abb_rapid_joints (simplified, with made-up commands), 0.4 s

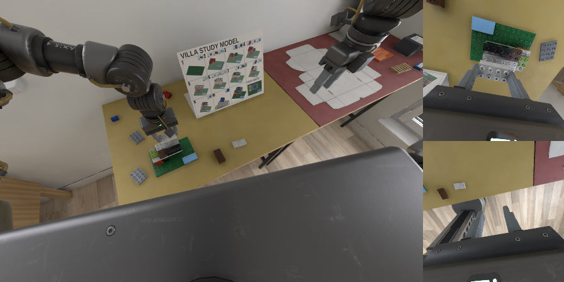R joints 147 59 -130 128 -82 28 -43, 383 -407 314, 0 1 -100, 24 -97 -1, 42. L joints 100 13 -110 117 -70 1 26, 427 98 126, 0 0 -100, -24 97 0, 63. Torso joints 749. Camera 112 -14 625, 45 -10 -89, -21 -98 0
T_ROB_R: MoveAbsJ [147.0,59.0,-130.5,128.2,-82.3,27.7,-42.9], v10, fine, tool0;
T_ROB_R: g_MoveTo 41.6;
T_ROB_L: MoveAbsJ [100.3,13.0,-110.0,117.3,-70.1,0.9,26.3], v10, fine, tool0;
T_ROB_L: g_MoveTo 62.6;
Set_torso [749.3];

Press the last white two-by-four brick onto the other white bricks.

T_ROB_L: MoveAbsJ [98.5,13.4,-110.8,116.7,-69.3,-0.9,25.4], v30, fine, tool0;
T_ROB_L: g_MoveTo 47.5;
